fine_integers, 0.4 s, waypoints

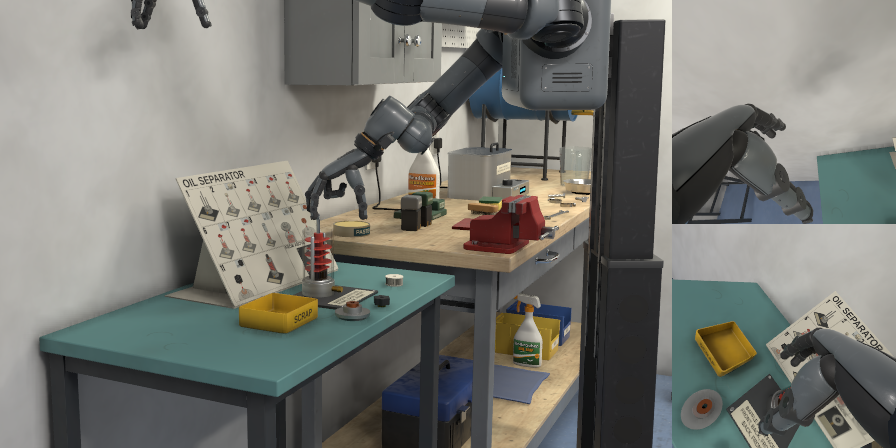R 498 69 203, 0 1 -100, 100 -5 0, 84, tips 16 -4 124, 28 96 125, 6 97 125, -13 40 66. L 798 216 581, 0 2 -100, -100 -1 0, 96, tips 17 13 122, 29 -106 123, 6 -107 125, -18 -107 121. Base. Camera 446 1897 502, 3 -98 -17, -100 -3 0
49794,6915,20349,-22728,-21610,-58,8356,1641,-360,12379,2810,9621,12480,560,9671,12474,-1311,4021,6630,79760,21631,58060,-22296,22013,214,9600,1690,1272,12193,2906,-10602,12347,560,-10694,12458,-1799,-10700,12100,0,0,0

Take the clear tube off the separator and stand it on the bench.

53115,-47,22817,-23141,-21164,-48,8354,1655,-348,12384,2825,9614,12479,560,9613,12472,-1333,4028,6568,79778,21584,58053,-22289,22028,226,9600,1690,1272,12193,2906,-10602,12347,560,-10694,12458,-1799,-10700,12100,-2,0,-1
